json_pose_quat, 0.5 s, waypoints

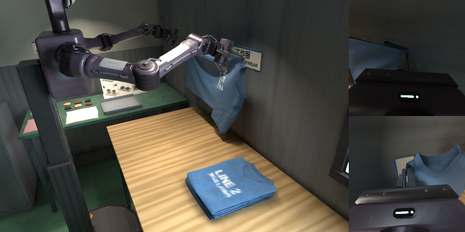R 824 -252 560, 93 1 -38, -38 0 -93, 3. L 813 371 563, 93 1 -37, 37 0 93, 4. Base. Camera 98 -1240 842, 31 84 -44, 92 -38 -6
{"right": {"position": [0.824, -0.252, 0.560], "rotation": [0.396, -0.590, 0.584, -0.392], "gripper": 0.003}, "left": {"position": [0.813, 0.371, 0.563], "rotation": [0.393, 0.583, 0.589, 0.398], "gripper": 0.004}, "base": [0.000, 0.000, 0.000]}

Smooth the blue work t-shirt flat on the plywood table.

{"right": {"position": [0.807, -0.253, 0.546], "rotation": [0.397, -0.593, 0.582, -0.390], "gripper": 0.001}, "left": {"position": [0.797, 0.371, 0.548], "rotation": [0.391, 0.584, 0.590, 0.397], "gripper": 0.000}}
